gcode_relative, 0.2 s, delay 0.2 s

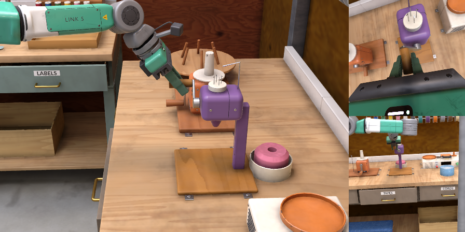R 481 -230 234, 60 1 -80, 0 -100 -1, 23. Base. Camera 412 -1276 718, 4 88 -47, 100 -5 0

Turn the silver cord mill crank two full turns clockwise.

G91 G1 X-0.2 Y-21.8 Z-4.6 A0.0 B0.0 C0.0 S19.7
